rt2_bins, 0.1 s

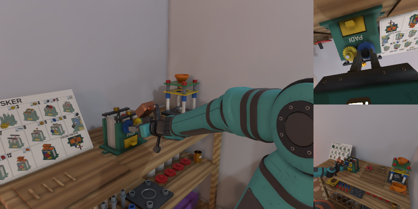R 531 -125 122, 97 6 -24, -6 100 0, 23. Base. Camera -149 453 464, 66 -70 -26, -73 -69 0

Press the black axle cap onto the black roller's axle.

0 130 128 129 128 128 128 254 128 128 128
